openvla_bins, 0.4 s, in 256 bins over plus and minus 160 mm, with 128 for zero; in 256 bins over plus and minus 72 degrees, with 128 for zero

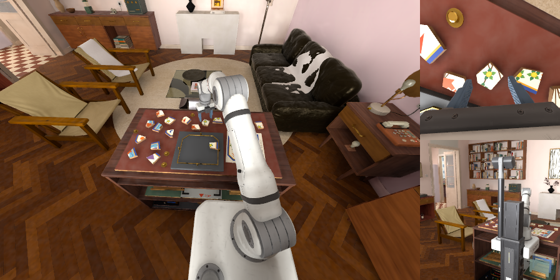R -29 -149 943, 0 62 78, 91 -33 26, 66. Base. Head 3 52. Camera 1530, 0 -62 -78

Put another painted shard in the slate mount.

128 136 138 128 128 128 154 128 128 128 128 128
